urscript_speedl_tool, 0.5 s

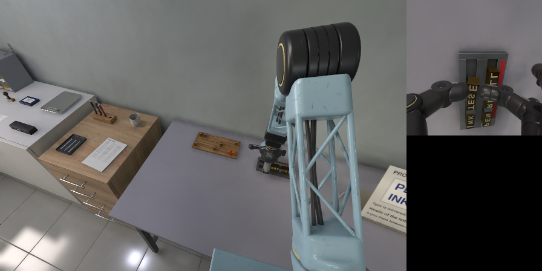R 329 841 599, 11 98 15, 32 -18 93, 10, tips 0 -19 158, 30 94 176, 0 15 159, -30 99 175. Camera 1645, 0 72 69, 100 0 0

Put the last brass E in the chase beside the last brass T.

speedl(in_tool([-0.003, -0.006, 0.022, 0.02, -0.01, 0.00]), a=5)
rq_move(255)
set_thumb([0.000, 0.000, 0.000])
set_index([0.000, 0.000, 0.000])
set_middle([0.000, 0.000, 0.000])
set_ring([0.000, 0.000, 0.000])
